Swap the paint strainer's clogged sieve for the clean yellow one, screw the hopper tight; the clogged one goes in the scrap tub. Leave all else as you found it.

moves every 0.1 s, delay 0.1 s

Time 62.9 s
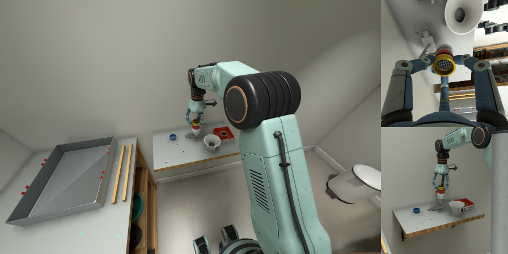C543 R511616383499600500454500411041t500471646i524514646m476514646e535532301

R500505500
R500504500
hold
hold
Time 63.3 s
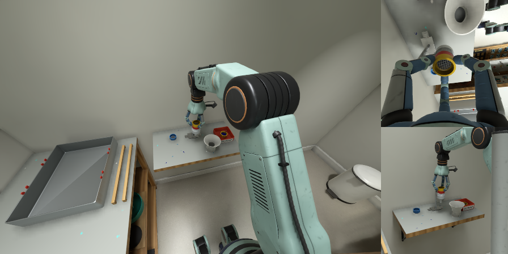C543 R511618383499600500454500411041t500471646i524514646m476514646e535533302

R500501500500501500500t500507498i492494497m508495497
R500501500499502500500t500501500i499500500m501500500
R500500500499501500500t500498500i502501500m498501500
R500499500500499500500t500496500i503502500m496502500
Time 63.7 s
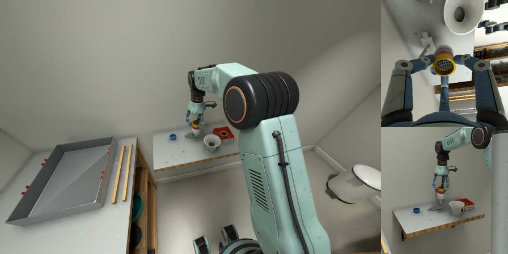C543 R511618383500600500453500412044t500469647i526515647m475515646e534533302

R500494500t500489500i510505500m490505500
R500489500t500477500i521512500m480511500
R501488497500499501500t500469500i528516500m473516500
R504491493500498501500t500474500i526515500m474515500
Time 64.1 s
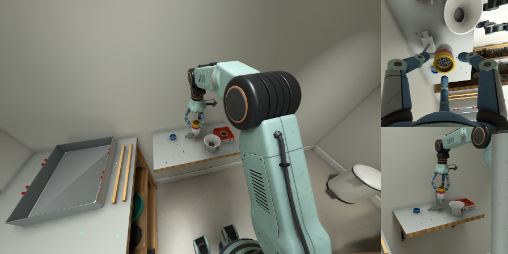C543 R511615383499600500454500411074t500453647i539522647m462522647e535532301

R510500486500496500500t500483500
R516510480500493500500
R524518479500489500500
R531524480500486500500
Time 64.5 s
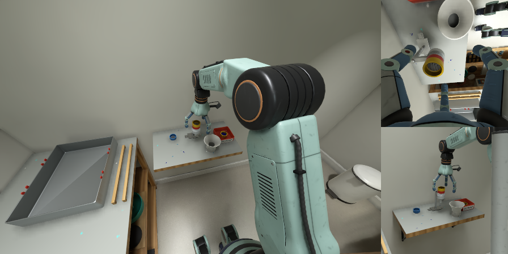C543 R518618375499600500464500407122t500431647i559534647m441534647e538526295

R534527486499485500500
R533526493500487500500
R528523499500490500500
R521519502500493500500
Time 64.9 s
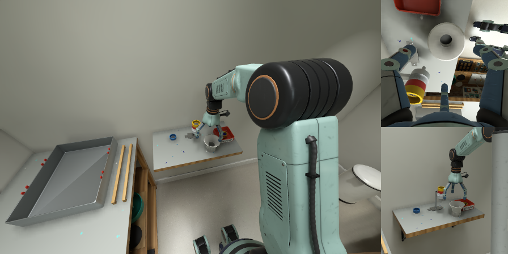C543 R532629371498600500483500401122t500431647i560534647m441535647e543525295

R512516503
R505513502500499499500
R502509500
R500505500
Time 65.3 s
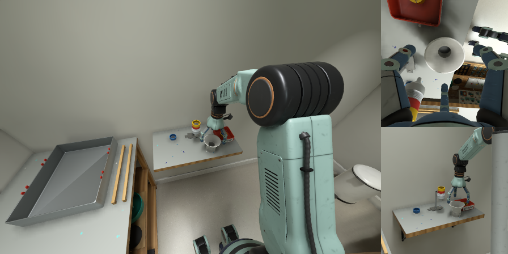C543 R535635372499600500486500401122t500431647i560534647m441535647e543527297

R500502500
hold
hold
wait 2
R499510500t500512500i491495500m510494500
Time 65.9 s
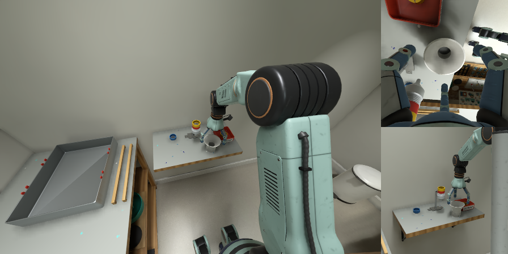C543 R535635372499600500486500401122t500431647i560534647m441535647e543527298

R499519500
R500526500t500511499i491495499m510494500
R500528500t500505499i491495499m510494500
R500525500t500503500i491494500m510494500
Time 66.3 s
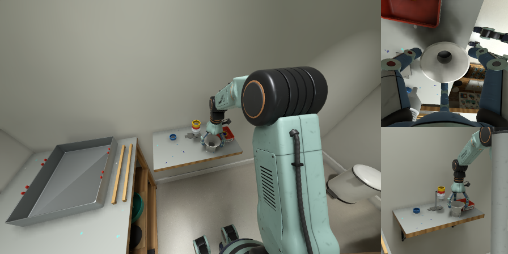C543 R535644372499600500486500401099t500443647i551529647m451529647e543530301

R500521500t500503500i489494500m510494500
R500515500t500506500i495497500m504497500
R500511500t500508500i496498500m504498500
R500506499t500509500i497498500m502499500
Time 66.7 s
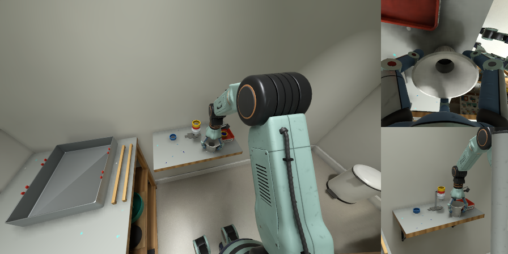C543 R535653372499600500486500401080t500449647i541524647m460523647e542534305

R500504499t500501500i495497500m505497500
Rt500504499i489494498m510494498
Rt500503500i497498500m503498500
Rt500503500i502501500m497502500
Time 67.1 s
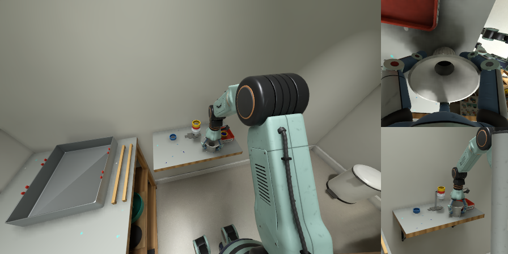C543 R535654372499600500486500401066t500454646i534520646m467519646e542535306

hold
hold
hold
hold
R500500501t500505500i496498500m504498500
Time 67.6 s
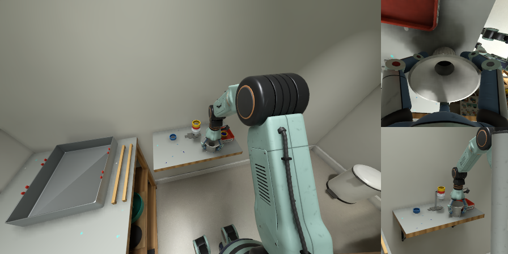C543 R535654372499600500486500401072t500456646i538522646m462522646e542535306

R500500501500501500500
Rt500505500
R500500500500501500500t500505500i496498500m504497500
Rt500505500i496498500m504497500
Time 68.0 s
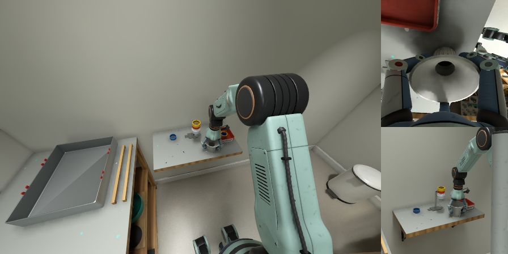C543 R535654372499600500485500401062t500462647i534520646m466520646e542535306

Rt500505500i496498500m504497500
Rt500505500i496498500m504498500
R500499500t500501500i500499500m501500500
R500495500t500510497i487492496m513493496
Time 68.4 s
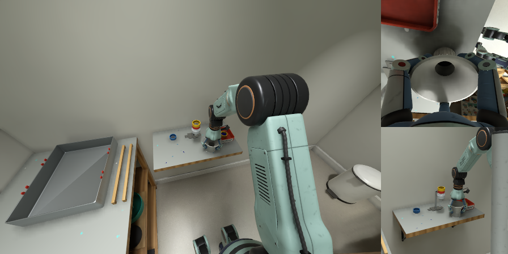C543 R535654372499600500484500401055t500466647i531518647m469518647e542535306

R500489500t500520492i475485489m525485489
R500479500t500528488i466481482m533481482
R500469500500499500500m532482483
R499460501500497500500t500526489i468482483
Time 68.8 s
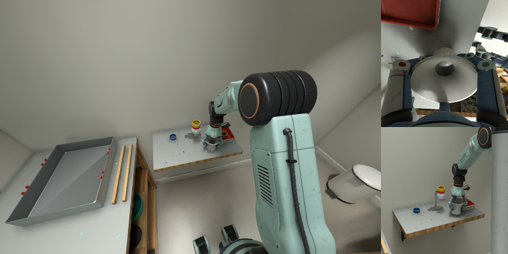C543 R535645372499600500485500401051t500467646i530517646m471516646e543531302

R497453502500496500500
R495449502500495500500
R493447503500495500500
R489448505499494500500
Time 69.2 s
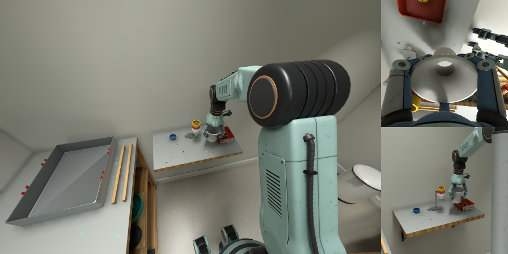C543 R533623373499600501492501400051t500467646i530517646m471516646e543524294

R485451508499494500500
R479456511500495500500
R473461513500495500500
R470474514500495500500
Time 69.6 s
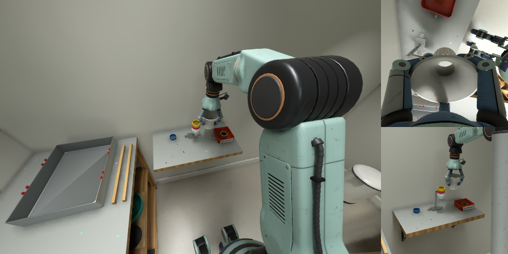C543 R524603377499600500501500400051t500467646i530517646m471516646e541524293

R469486515500496500500
R472498513
R478506510500499501500
R487511506500499501500
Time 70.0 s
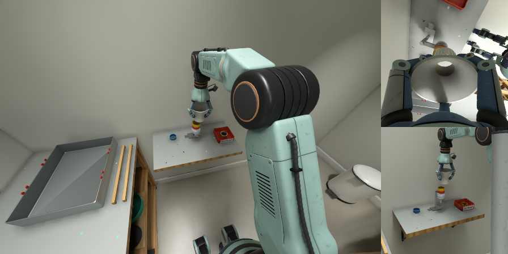C543 R513600382500600500504500400051t500467646i530517646m471516646e537529298

R496512502
R499510500
R500507500
R500504500
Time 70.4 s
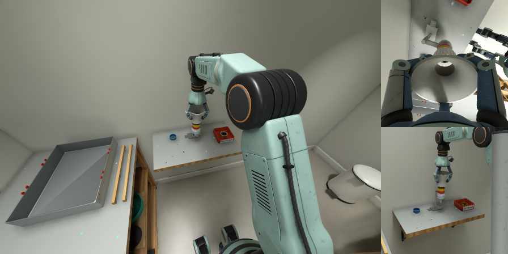C543 R511605383499600500505500400051t500467646i530517646m471516646e535531300

hold
hold
R500500500
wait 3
R500501500
R501503500
R501504500
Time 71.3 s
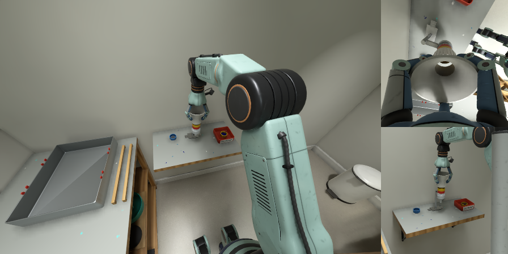C543 R511606383499600500505500400051t500467646i530517646m471516646e535531300

R500505500
R500506500
R500506500
R500505500
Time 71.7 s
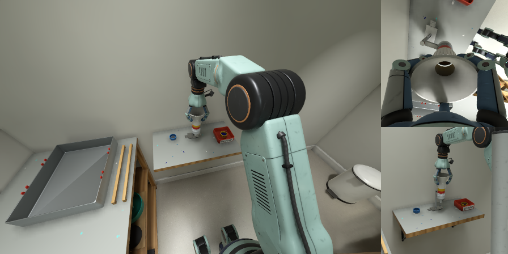C543 R511608383499600500505500400051t500467646i530517646m471516646e535531300

R500505500
R499505500
R500506500
R500506500
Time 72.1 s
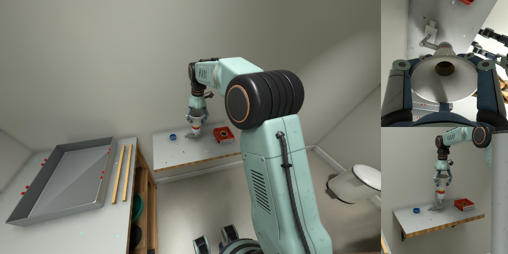C543 R511611383499600500505500400051t500467646i530517646m471516646e535532301

R500505500
R500505500
R500505500
R500505500
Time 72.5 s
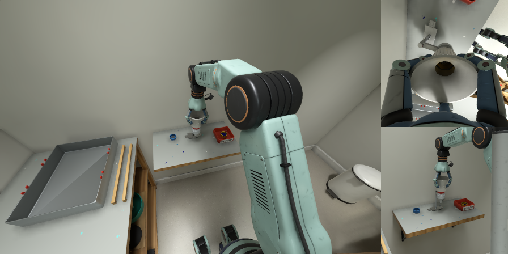C543 R511613383499600500505500400051t500467646i530517646m471516646e535532301

R500505499
R500506499
R500506500
R500505500
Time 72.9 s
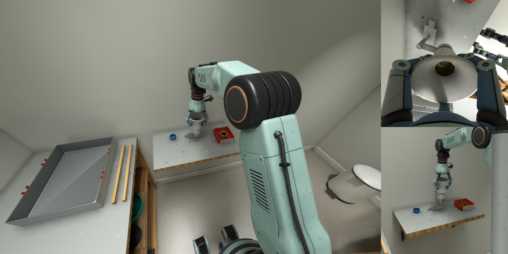C543 R511616383499600500505500400051t500467646i530517646m471516646e535532302

R500505500
R500504500
R500500500
hold
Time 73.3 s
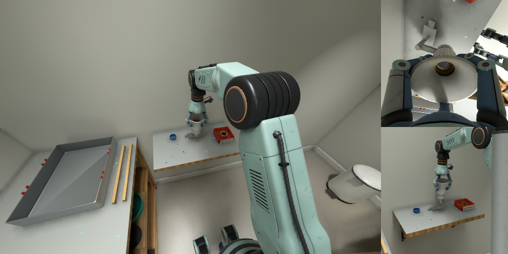C543 R511617383499600500505501400051t500468646i530517646m471516646e535533302

Ri467483483m531483484
hold
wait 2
R500500500499523500500
R500500501499546500500
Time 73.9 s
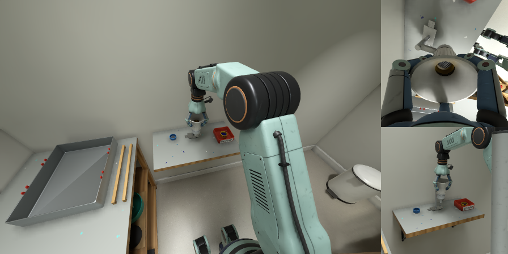C543 R511617383499600500505500400051t500468646i529517646m471517646e535532302

R500500500500554500500
R500500500500555500500
R499500500499555500500
R499500500499555500500
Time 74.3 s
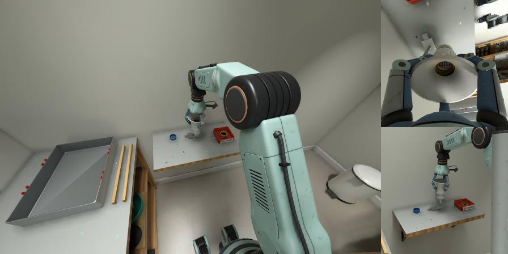C543 R511617383499600500428499431051t500468646i530517646m471517646e535533302

R499500501500556500500
R499500501500556500500
R499500501499555500500
R499500501499555500500
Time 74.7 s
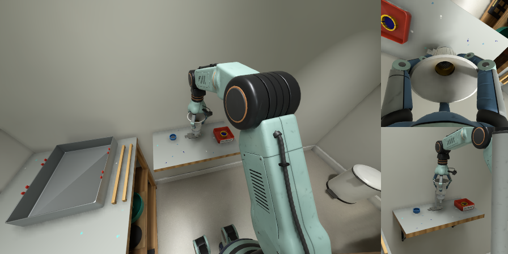C543 R511617383499600500400499506051t500467646i530517646m471516646e535533302

R499500501500556499500
R499500501500555499500
R499500501500555500500
R499500501500555500500
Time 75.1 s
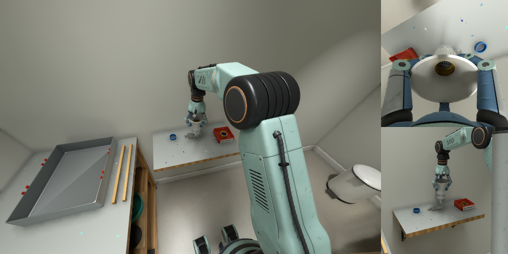C543 R511617383499600500438499578051t500467646i530517646m471516646e535532302

R499500501499555500500
R499500502499555500500
R499500502500556500500
R499500501500555499500
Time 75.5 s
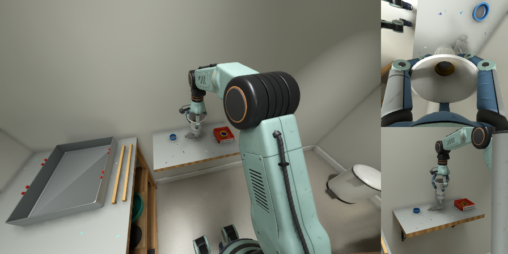C543 R511617383499600500506500600051t500467646i529517646m471516646e535533302

R499500502499555499500
R500500502499555500500
R500500501500555500500
R500500501500555499500
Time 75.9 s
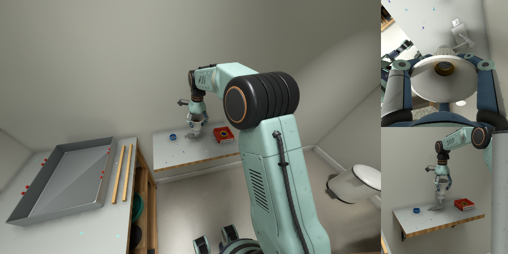C543 R511618383499600500578501563051t500467646i529517646m471516646e535533302

R500500501499555499500
R500500501499555500500
R500500501500556500500
R500500501500555499500
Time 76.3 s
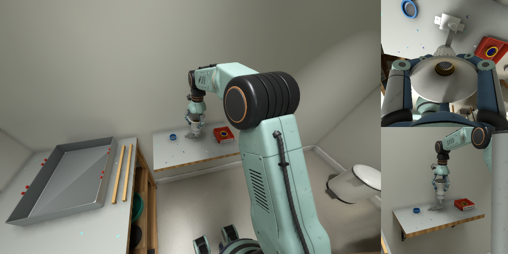C543 R511618383499600500599501485051t500468646i529517646m471516646e535533302

R500500501499555499500
R500500501499551500500
R500500501500532500500
R500500501500511500500
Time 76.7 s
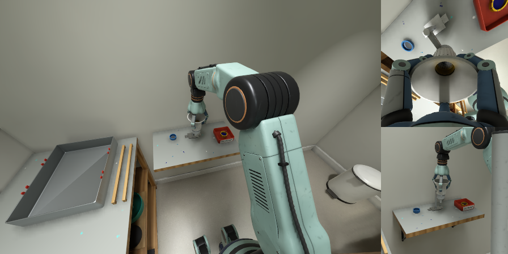C543 R511618383499600500557501418051t500468646i529517646m471517646e535533302

R500499501499502500500
hold
hold
R500500500500500500500
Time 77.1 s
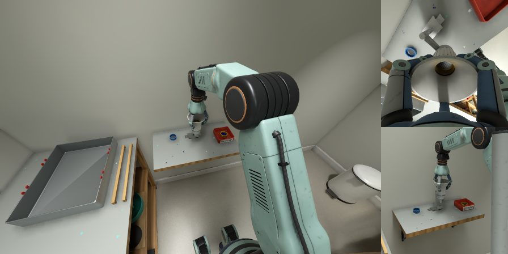C543 R511618383499600500548501412051t500468646i529517646m471517646e535533302

hold
hold
hold
R500500501499498500500t500522492i472485487m528485488
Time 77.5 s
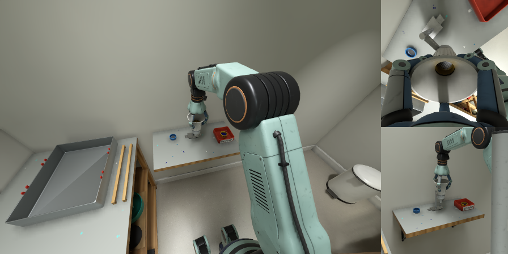C543 R511618383499600500548501412051t500468646i529517646m471516646e535533302

R500500501500497500500t500509497i487493496m512494496
R500500501500496500500t500499500i501500500m500501500
R500500500499491500500t500497500i502501500m498501500
R500499500499473500500t500495500i504502500m497502500
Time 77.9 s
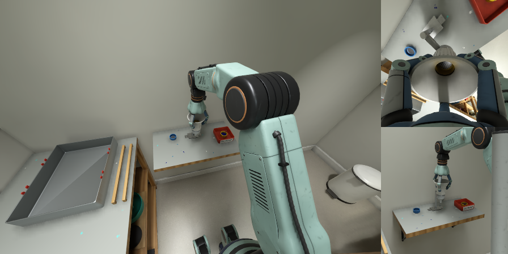C543 R511618383499600500553501415054t500466646i531518646m469517646e535533302

R500499500500455501500t500493500i505502500m495503500
R500500500500448501500i505502500m495504500
R500500500500446500500i503501501m497502501
R500499500500445500500t500499501
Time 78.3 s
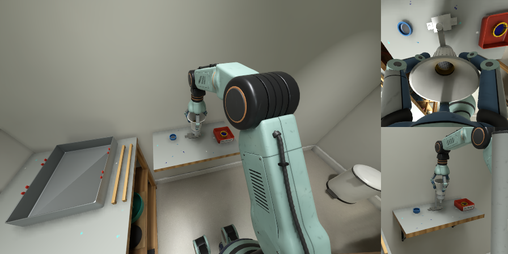C543 R511618383499600500597501474067t500459646i536521646m464521646e534533302

R500499500500445501500
R500499500500446501500m501500500
R500499500500446500500
R500500500500446500500
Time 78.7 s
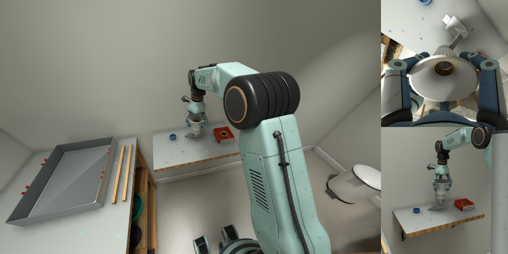C543 R511617383499600500584501554067t500459647i536521647m464521647e534533302

R500500500500446501500
R500499500500446501500
R500499500500445500500
R500499500500446500500
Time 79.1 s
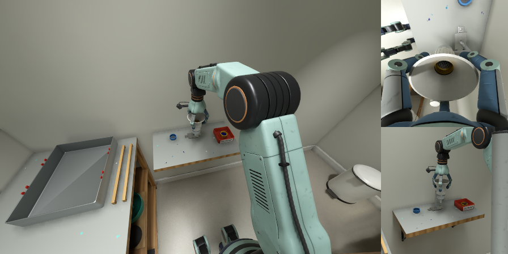C543 R511617383499600500518500598067t500459647i536521647m464521647e535533302

R500500500500446500500
R500500501500446500500
R500500500500445500500
R500500500500445501500
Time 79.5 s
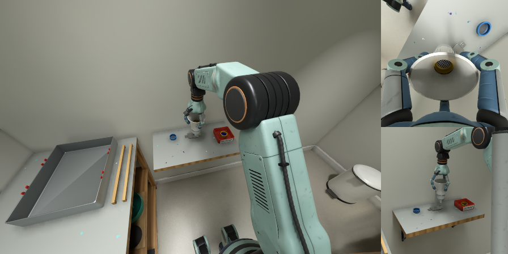C543 R511617383499600500441499581067t500459647i536521647m464521647e535533302

R500500500500449501500
R500500500500469500500
R500500500500489500500
hold
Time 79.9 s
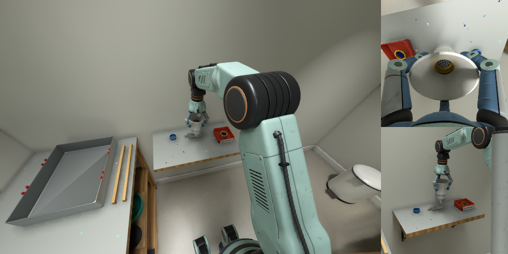C543 R511617383499600500410499543067t500459647i536521647m464521647e535533302

hold
R501501500500501499500t500506500i495498500m504497500
R501502499500502499500
R500502499500502500500t500506500i495497500m504497500
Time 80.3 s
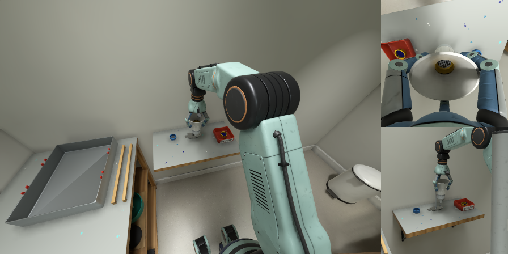C543 R511617383499600500410499545060t500463647i533519647m466519647e535533302

Rt500506500i495497500m505497500
Rt500501500i495497500m505497500
R500500500500504500500i499500500m501499500
R500500500500523500500t500512496i487492495m513493495
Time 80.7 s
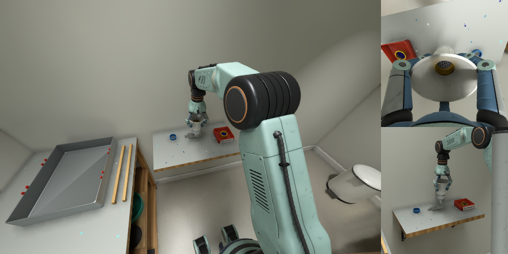C543 R511617383499600500411499546055t500465647i531518647m469518647e535532302

R500500500500543500500t500523492i475485489m525486489
R500500500500553500500t500530487i466480481m534481482
R500500500500555500500m532481483
R500500500500556500500t500528488i467482482
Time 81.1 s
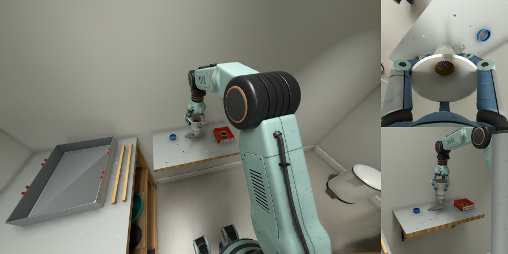C543 R511618383499600500456499590051t500467646i529516646m471517646e535532302

R500500500500556500500
R500500501500556499500
R500499501500555499500
R500499500500555500500
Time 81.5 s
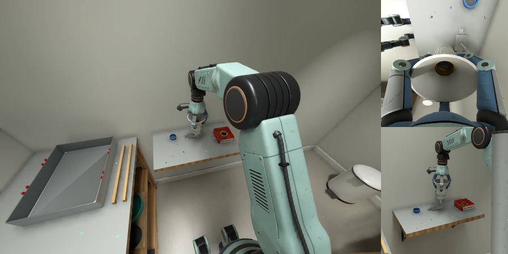C543 R511618383499600500538500593051t500467646i529517646m471517646e535533302

R501500500500555500500
R501500501500555499500
R501499500500555499500
R501500500500556500500
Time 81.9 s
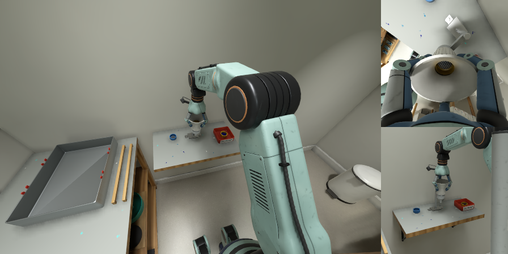C543 R511618383499600500594501535051t500467646i529516646m471517646e535532302

R501500500499555500500
R501499500499555499500
R501499500499556499500
R501499500500555500500
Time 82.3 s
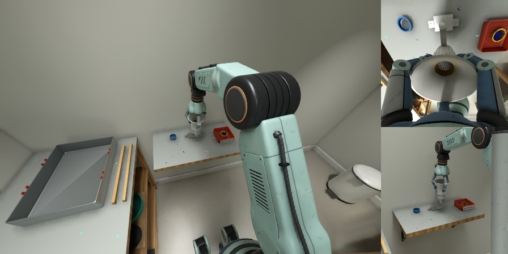C543 R511618383499600500584501445051t500467646i529517646m471517646e535532302

R501499500500551500500
R501499500499532499500
hold
R501499500499502500500
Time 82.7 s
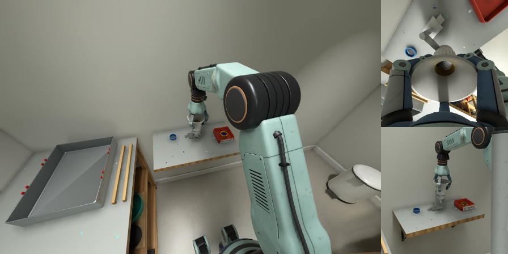C543 R511618383499600500548501412051t500467646i529517646m471517646e535532302

hold
hold
R501499500500498500500t500521492i474486488m525485488
R501499500500497500500t500507498i491495497m509495497
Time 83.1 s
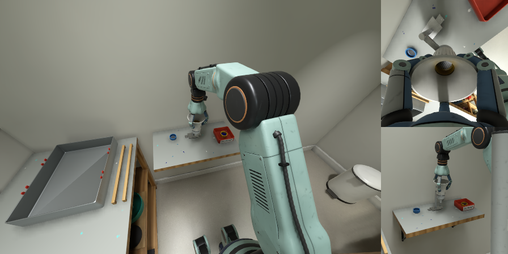C543 R511618383499600501548501412051t500467646i529517646m470517646e535532301

R501499500499495500500t500499500i501500500m499501500
R500499500499490500500t500497500i503501500m498502500
R500499500499474500500t500495500i504502500m497503500
R500500499500457501500t500493500i506503500m495504500
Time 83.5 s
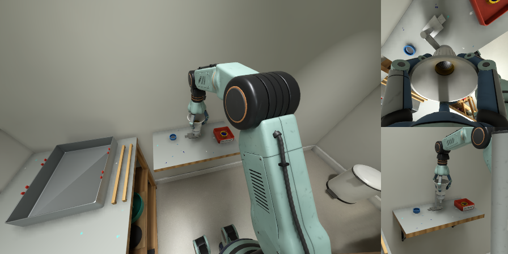C543 R511618383499600500565500424058t500464646i532518646m467518646e535533302

R500500500500449501500
R500500500500447500500t500497500i503502500m498501500
R500500500500447500500
R500500500500448501500
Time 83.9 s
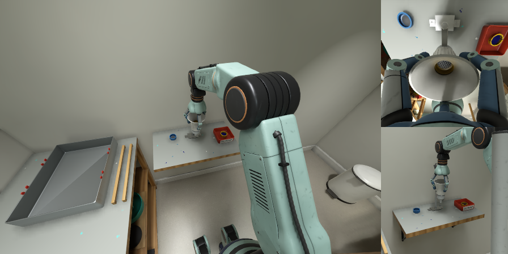C543 R511618383499600500600501491067t500459646i536521646m464521646e535533302

R500499500500448501500
R500499500500448500500
R500500500500447500500
R500500500500447500500
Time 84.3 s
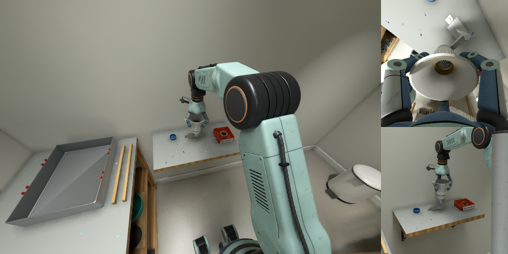C543 R511617383499600500576501564067t500459646i536521646m464521646e535533302

R500500500500448501500
R500499500500448501500
R500499500500448500500
R500500500500448500500
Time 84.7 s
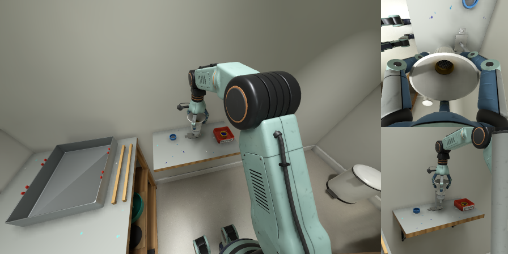C543 R511617383499600500518500598067t500459646i536521646m464521646e535532302

R500500500500448500500
R500500500500448500500
R500500500500447500500
R500500500500452501500
